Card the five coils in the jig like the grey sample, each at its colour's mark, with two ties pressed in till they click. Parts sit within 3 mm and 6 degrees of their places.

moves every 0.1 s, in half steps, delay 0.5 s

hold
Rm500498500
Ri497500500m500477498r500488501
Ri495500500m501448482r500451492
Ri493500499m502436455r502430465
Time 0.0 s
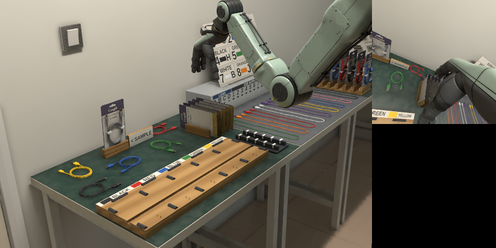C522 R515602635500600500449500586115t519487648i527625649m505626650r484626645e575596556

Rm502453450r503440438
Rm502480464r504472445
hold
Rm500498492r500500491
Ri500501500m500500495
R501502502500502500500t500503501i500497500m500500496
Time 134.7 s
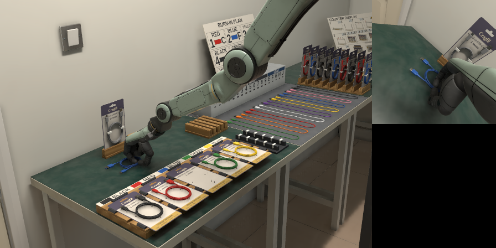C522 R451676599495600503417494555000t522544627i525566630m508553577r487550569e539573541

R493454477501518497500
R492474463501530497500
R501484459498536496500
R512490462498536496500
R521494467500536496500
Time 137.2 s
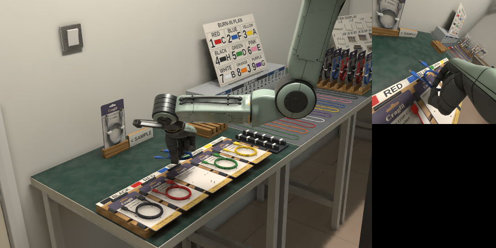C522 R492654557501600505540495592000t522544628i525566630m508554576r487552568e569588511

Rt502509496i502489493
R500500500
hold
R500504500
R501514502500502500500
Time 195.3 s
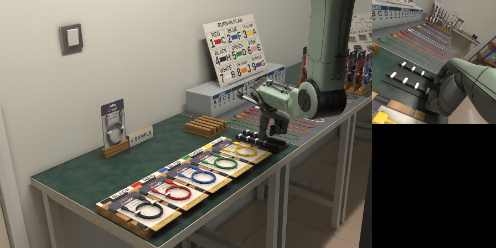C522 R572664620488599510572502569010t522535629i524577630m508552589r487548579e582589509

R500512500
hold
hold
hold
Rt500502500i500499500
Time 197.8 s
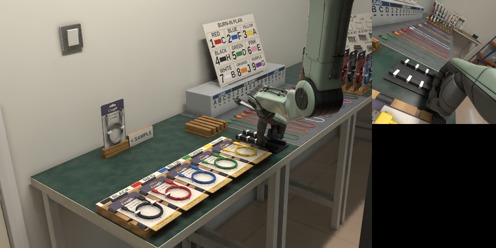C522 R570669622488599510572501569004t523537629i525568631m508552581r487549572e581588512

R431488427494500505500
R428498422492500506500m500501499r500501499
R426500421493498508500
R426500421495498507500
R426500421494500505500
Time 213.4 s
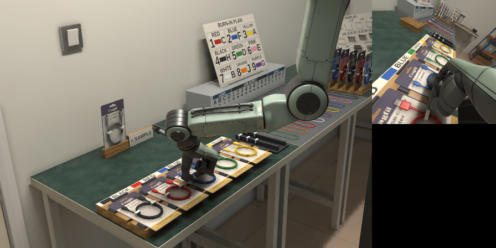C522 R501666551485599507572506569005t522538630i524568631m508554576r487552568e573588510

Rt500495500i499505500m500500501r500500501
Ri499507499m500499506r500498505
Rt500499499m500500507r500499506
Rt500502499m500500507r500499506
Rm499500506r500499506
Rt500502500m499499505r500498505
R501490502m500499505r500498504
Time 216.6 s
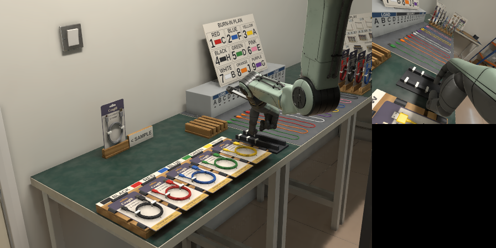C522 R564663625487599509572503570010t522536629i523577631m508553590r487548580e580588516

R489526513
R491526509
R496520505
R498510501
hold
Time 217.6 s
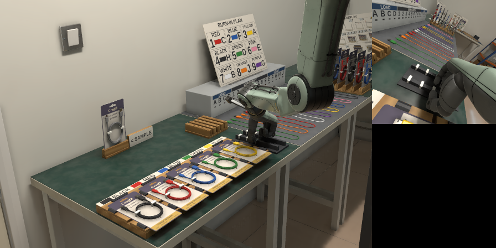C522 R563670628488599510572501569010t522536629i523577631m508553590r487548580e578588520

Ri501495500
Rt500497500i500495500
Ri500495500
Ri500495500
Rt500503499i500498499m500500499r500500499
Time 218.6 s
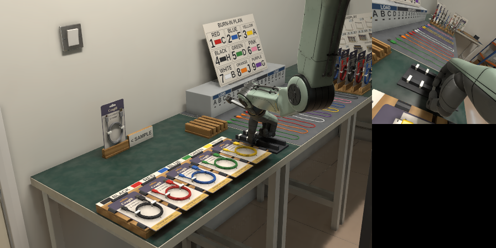C522 R563670628488599511572501569005t522536629i524568631m508553589r487548580e578588520

Ri501493496m500500496r500500497
R500496500t501508497i501492496m500500496r500501497
R499472498
R495448494m500500497r500501497
R477454469498500501500m500500497r500501497
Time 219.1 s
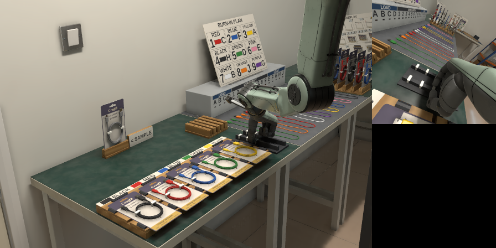C522 R563670628488599511572501569004t522538629i525569631m508553583r487548574e578588520

R456470441495500503500
R444486426496500505500m500501498r500501498
R439496421496500505500
R438500419496500505500
R438500419496500505500
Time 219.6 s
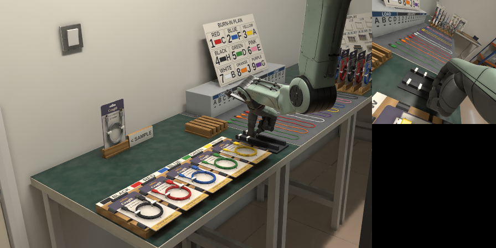C522 R560661625488599510572502569004t522538629i524569631m508553578r487550569e579588516

R439502417495500503500
R437500418
R437500418
R437500418
R437500418
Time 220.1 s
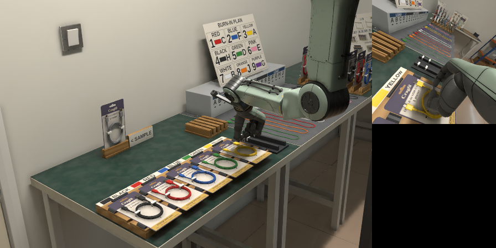C522 R544659603485599508572506569005t522538629i524569631m508554576r487551568e584588506

R437500418
R437502418
R439504421499500498500
R454516441
R470526464
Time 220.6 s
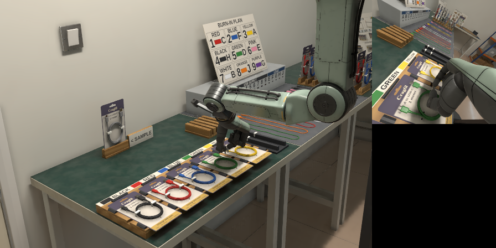C522 R527658580485599507572506569005t522538629i524569631m508554576r487551568e587588506

R486520482
hold
hold
hold
R497506504
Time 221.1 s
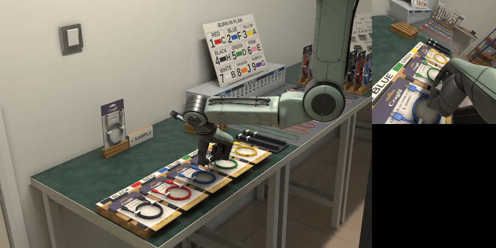C522 R512662562486599508573505569005t522538629i524569631m508554576r487551568e583589509

R494510505
R494510505
R497510504
R500510500
R499508498
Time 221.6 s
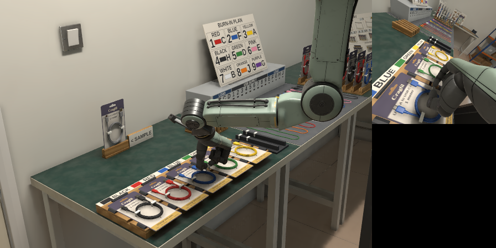C522 R512663562485599507572506569005t522538629i524569631m508554576r487551568e582589509

hold
hold
hold
R502504499
R502506499
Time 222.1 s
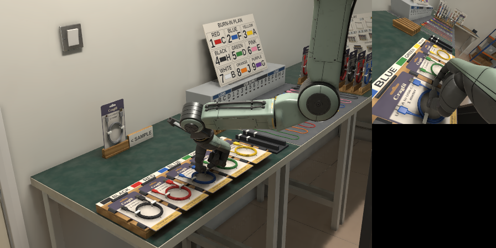C522 R512666563485599507572506569005t522538629i524569631m508554576r487551568e581589509

hold
R500504500
hold
hold
R500500500
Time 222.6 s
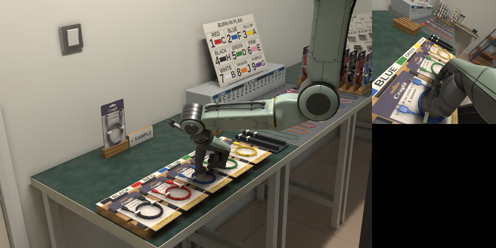C522 R512666563485599507572506569005t522538629i524569631m508554576r487551568e581588509

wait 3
Rt500505498i501495498r500501500
Rt500501500i500499500r500501500
Rt500499500i500501500r500499500
Rr500499500
Rt500498500i500502500
Rt500498500
Rt500496500i499505500m500500501r500500501
Ri499507500m500499506r500499506
Rt500499500m500500507r500498509
Rt500502500m500500507r500498508
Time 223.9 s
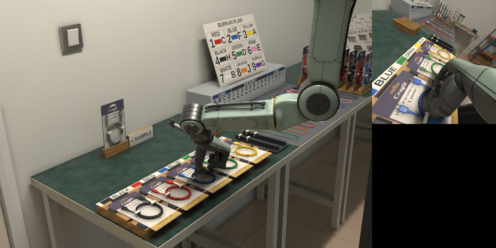C522 R512666563485599507572506569007t522536629i524570631m508554576r487550568e580589509

Ri500501499m500500507r500499506
Rm500499506
R501490502m500500503r500500502
R505466506m500500502
R515456521
R535472551498500501500
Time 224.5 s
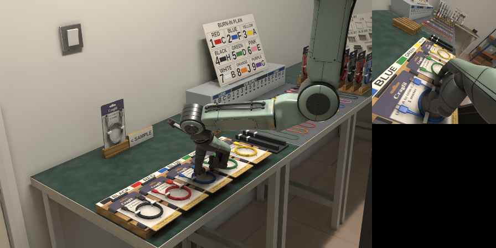C522 R512666563485599507572506569012t522535629i523577631m508554584r487548577e580589509

R553490576
R560498586498500501500
R560500586499500503500
R559500584501500502500
R559498584
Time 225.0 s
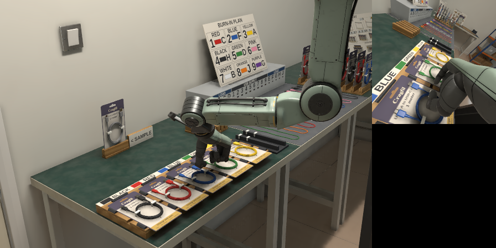C522 R515659568485599506572507569011t522535629i523577630m508553589r487548579e584589508

R557498585
R557500585504500498500
R558500587
R560500586505500497500
R557498585
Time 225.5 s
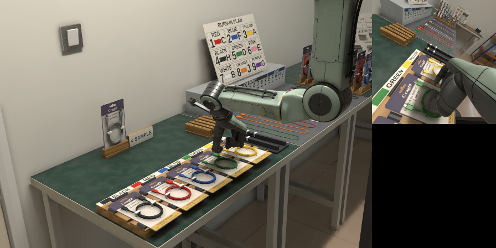C522 R532659592483598503572510569011t522535629i523577630m508553589r487548579e584588507

R556498583505502497500
R557498585506502495500
R557500585508500494500
R557502585508500494500
R549508574506502495500
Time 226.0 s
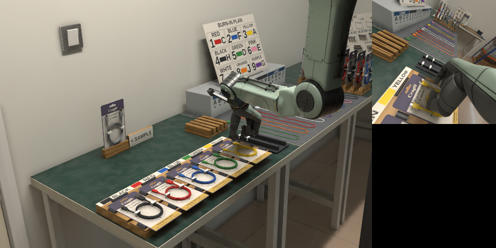C522 R547659614483598505571509569011t522535629i523577630m508553589r487548579e580588514

R532524549
R516534523
R506520508
hold
hold
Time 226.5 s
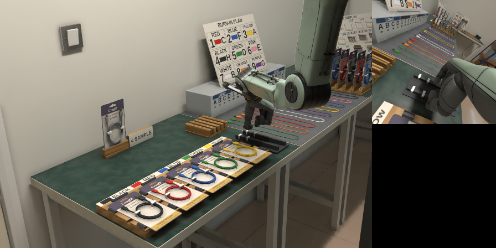C522 R564659639487599509572503569011t522535629i523577630m508553589r487548579e577586528

hold
R492514506
R486526512
R489526510
R497520504
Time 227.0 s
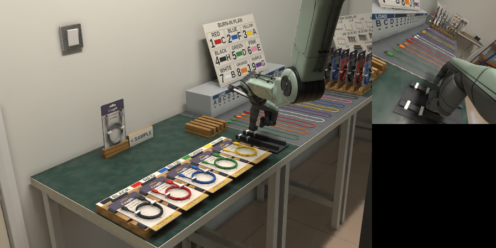C522 R566664642488599510572502569011t522535629i523577630m508553589r487548579e576586532

R500510500
hold
hold
Rt500503500i500497500
Rt500504500i500495500
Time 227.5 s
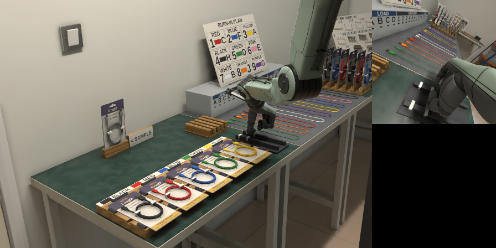C522 R564669644488599510572502569011t522535629i523577630m508553589r487548579e575585536

Rt500504500
Ri501495500
Rt500497500i501495500
Ri501495500
R500502500i500495500
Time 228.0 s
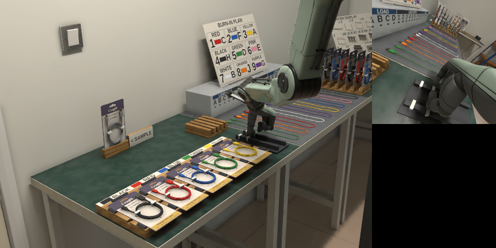C522 R564670644488599510572502569007t522538629i524575630m508553589r487548579e575585536

Ri500495500
Rt500502499i500499499
Rt501505498i501497497m500500497r500501498
Rt501508497i501495496m500500496r500500496
Ri501493496
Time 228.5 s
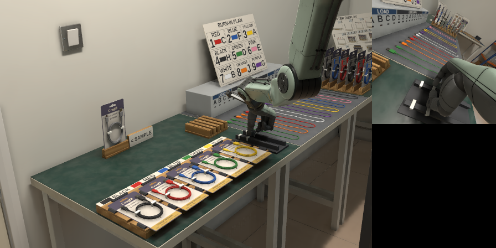C522 R564670644488599510572502569005t522536629i525569631m508553589r487548579e575585536

Rt500508497i501492496m500500496r500500497
Rm500500496r500500497
Rm500500496r500500497
Rm500500496r500501497
R500486500m500500496r500501497
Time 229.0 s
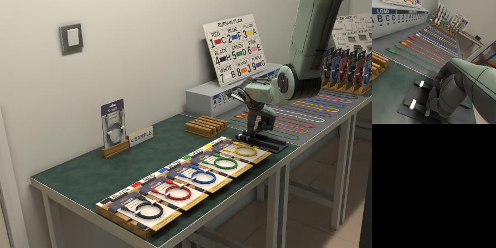C522 R564670644488599510572502569004t523537629i524569630m508553586r487548576e575585536

R499458498
R488448481m500501497r500501497
R470460450498500501500
R457478425496500502500
R450492416496498505500m500500499r500502499
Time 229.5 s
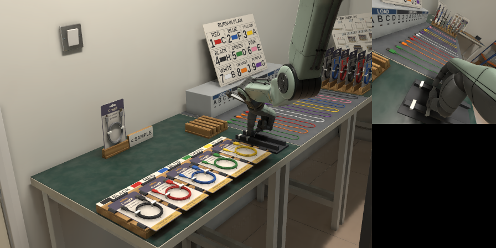C522 R564669644488599510572502569004t522537629i524568631m508553580r487549572e575585535

R449498414
R448500412495500503500
R448500412
R447500410496500502500
R447502410
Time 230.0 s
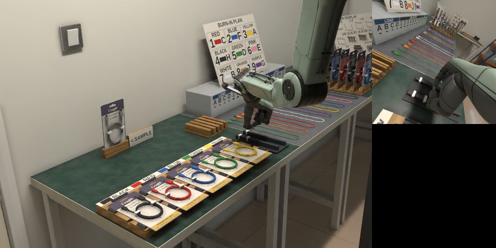C522 R556659629486599509572504569005t522537629i524568631m508554576r487551568e577588522

R448502412
R446500413
R445498411
R447500410
R447500410
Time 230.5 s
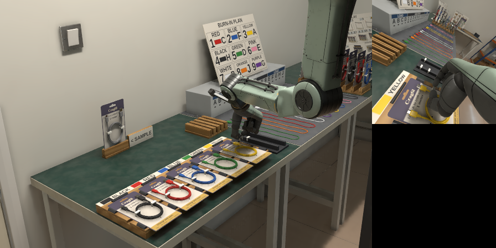C522 R543659607485599507572506569005t522537629i524568631m508554576r487552568e582589509

R454508425498500501500
R469524448
R484526472
R493514490
hold
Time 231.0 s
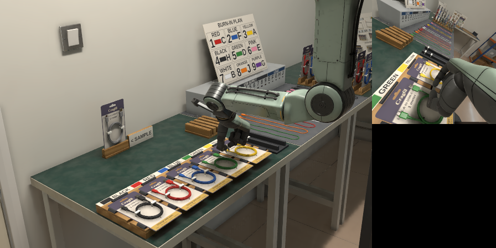C522 R528659583485599508572505569005t522537629i524568631m508554576r487552568e587588506

hold
R496504505
R491508509
R494510505
R498510501t501508496i501493497
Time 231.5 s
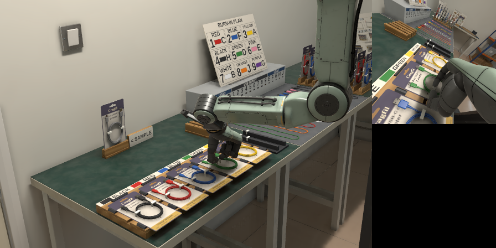C522 R522663573485599507572506569005t522537629i524568631m508554576r487552568e587588507

R500510500
R502508499
R500506500
R500502500
hold
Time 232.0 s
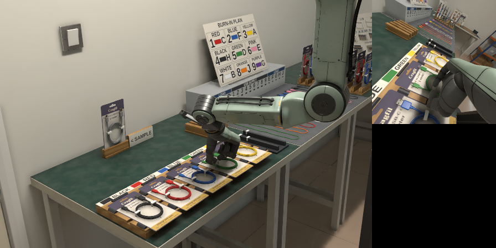C522 R521664574485599507572506569005t522537629i524568631m508554576r487552568e585588508

hold
R500504500
R500506500
hold
hold
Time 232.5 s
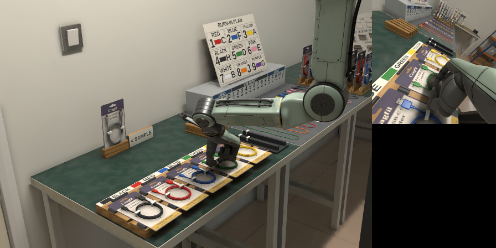C522 R521666574485599507572506569005t522537629i524568631m508554576r487552568e585588508

Rt501506497i501494497
Rt500502499i500498499
Rt500499500i500501500
hold
Rt500498500i500501500
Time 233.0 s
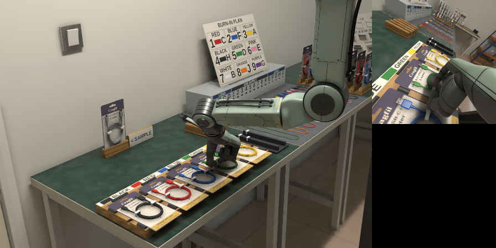C522 R521666574485599507572506569005t522537629i524569631m508554576r487552568e585588508

Ri500502500
Rt500496500i499504500
Rt500496500i499507500m500499504r500498503
Rt500499500m500499507r500499506
Rt500502500m500500507r500499506
Rm500500507r500499507
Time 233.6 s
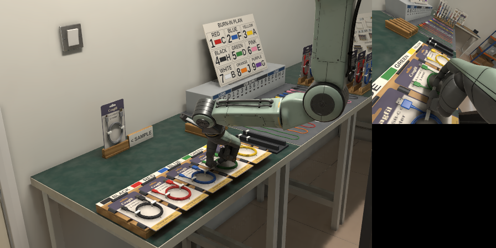C522 R521667574485599507572506569007t522536629i524570631m508554576r487552568e585589508

Rt500502500m500500507r500498505
R500496500r500498505
R502474504
R508454512m500500501
R525464539
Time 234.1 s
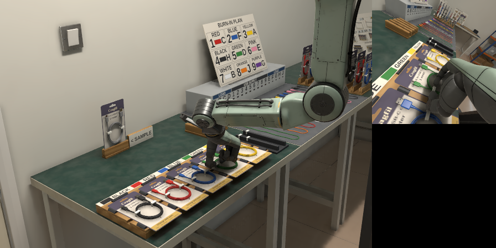C522 R521667574485599507572506569011t522534629i523577631m508553584r487550575e585589508

R542484568
R551496582
R553498585
R553498585
R553498585
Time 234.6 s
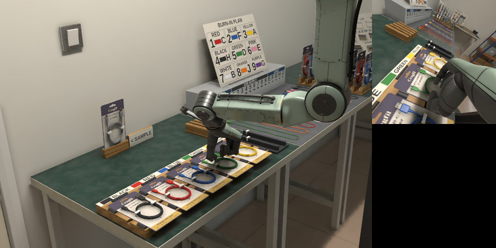C522 R525660580485599506572507569010t522535629i523577631m508553589r487548580e586588507

R553498585
R553498585505500497500
R552498583
R552498583505502497500
R552500583506502495500
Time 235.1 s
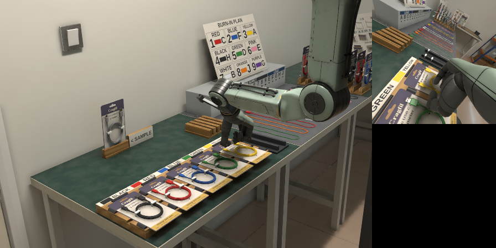C522 R539659603484599505572508569010t522535629i523577631m508553589r487548580e583589509

R547506579506500495500
R533520555504500495500
R517532529
R507524510
hold
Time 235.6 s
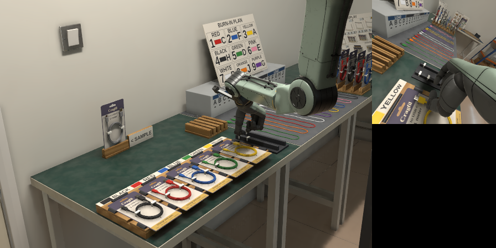C522 R552659624486599508572504569010t522535629i523577631m508553589r487548580e578588519

R500500500
hold
R498502501
R492512506
R489522513
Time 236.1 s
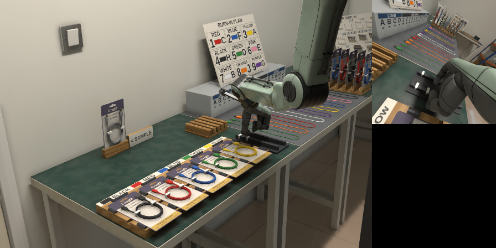C522 R557664632488599510572502569010t522535629i523577631m508553589r487548580e576587525

R491524509
R496522502
R500512500
hold
hold
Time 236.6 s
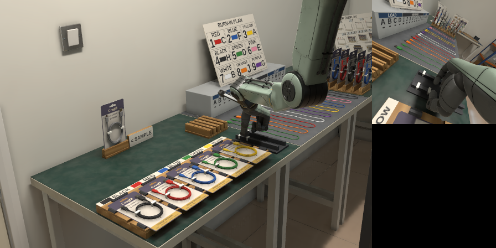C522 R556667634488599510572502569010t522535629i523577631m508553589r487548580e575587527

hold
Rt500501500i500497499
Rt501505500i501494499
hold
Ri500495500
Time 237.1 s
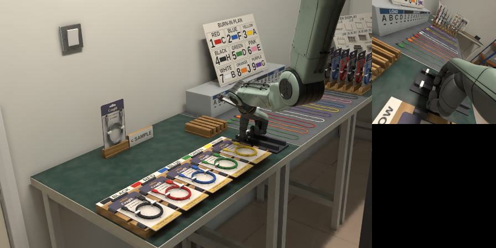C522 R556670634488599510572502569010t522535629i523577631m508553589r487548580e574586529

Rt500497500i501496500
Ri500498500
Rt500500499i500498499r500500499
Rt500506498i500496498m500500497r500500497
Rt500508497i501494497m500500496r500500496
hold
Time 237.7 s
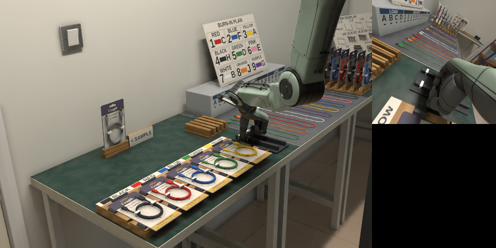C522 R556669634488599510572502569004t523539629i524570631m508553589r487548580e574586529

Rt501508497i502493497m500500496r500500496
Rm500500496
Rm500500496r500500497
Rm500500496r500501497
R500496500
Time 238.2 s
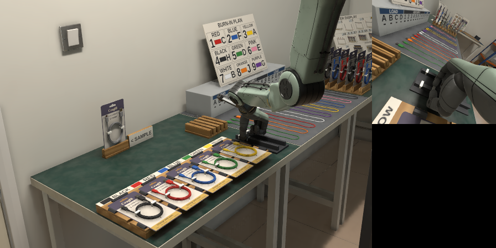C522 R556670634488599510572502569004t522538629i524569630m508553585r487548576e574586529

R500474500i500492496m500500497r500501497
R497452495m500500497r500501497
R484454470
R472468442499500503500m500501498r500501498
R465482423497500504500
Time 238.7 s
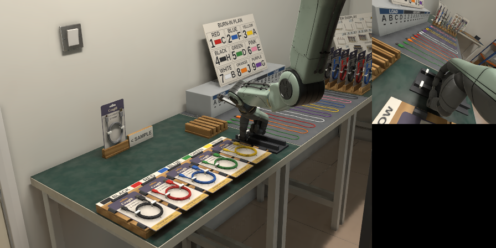C522 R556669634488599510572502569004t523538629i526569631m508553579r487549571e574586529

R461494415
R460500413496500502500
R460500413495500503500
R457500412
R457500412
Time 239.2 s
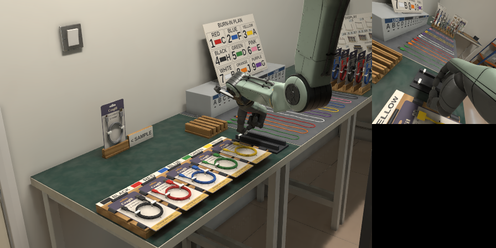C522 R551659623487599510572503569004t523538629i524569631m508554576r487551568e578588518

R459502411496498502500
R461504416
R472516440
R483528464
R494522483
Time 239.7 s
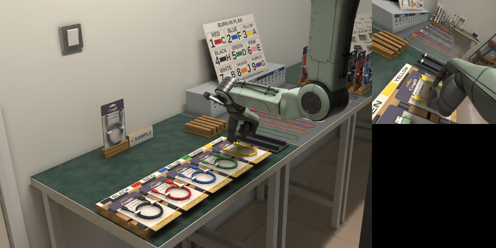C522 R539658599486599508573504569004t523538629i524569631m508554576r487551567e584588507

hold
R499500498
hold
R500500500
R497506504
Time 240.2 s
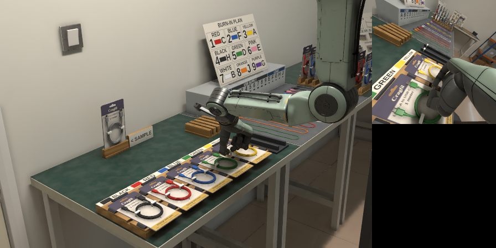C522 R532662585486599507572505569004t523538629i524569631m508554576r487551567e588588504

R494510505500502500500
R494510505
R497510504
R500510500
R500508500
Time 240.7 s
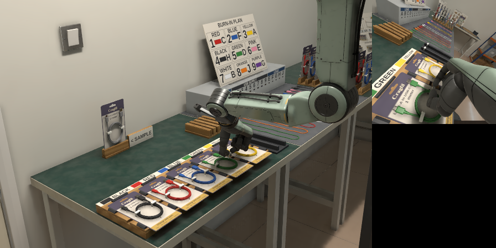C522 R532663585485599507572506569004t523538629i524569631m508554576r487551567e588588505

R500504500
hold
hold
R500504500
R500506500
